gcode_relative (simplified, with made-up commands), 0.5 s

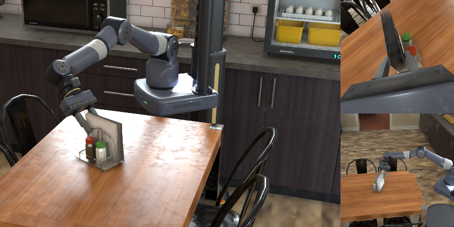R 544 528 96, -32 69 -65, 91 41 -2, 42. Camera 1036 2112 846, -40 -83 -39, -91 42 3

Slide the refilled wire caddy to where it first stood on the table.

G91 G1 X12.0 Y16.1 Z0.3 A0.5 B0.0 C1.0 S38.0
